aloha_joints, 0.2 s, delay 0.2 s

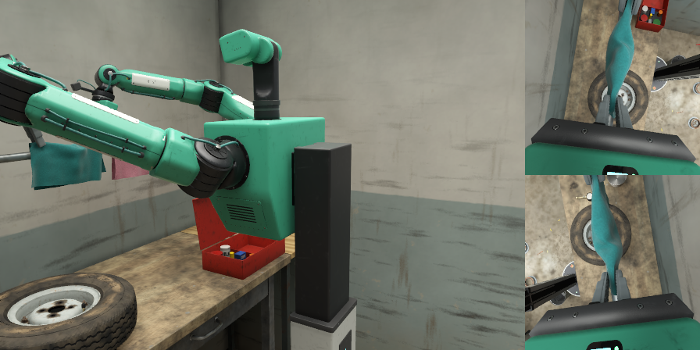R joints 115 1 -93 63 -57 82 -27, 620 150 550, -1 34 -94, 100 0 -1, 14. L joints 131 50 -117 81 -48 90 -62, 619 331 555, 1 -35 -94, -100 -1 0, 12. Torso joints 829. Base. Camera -548 971 656, 53 -83 -17, -84 -54 -2
[2.291, 0.879, -2.038, 1.411, -0.846, 1.579, -1.074, 0.11, 2.015, 0.019, -1.621, 1.092, -0.995, 1.429, -0.473, 0.12, 0.829, 0.000, 0.000, 0.000]

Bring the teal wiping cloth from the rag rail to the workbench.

[2.294, 0.873, -2.034, 1.401, -0.843, 1.590, -1.073, 0.10, 2.022, 0.016, -1.618, 1.084, -0.995, 1.437, -0.476, 0.07, 0.829, 0.000, 0.000, 0.000]
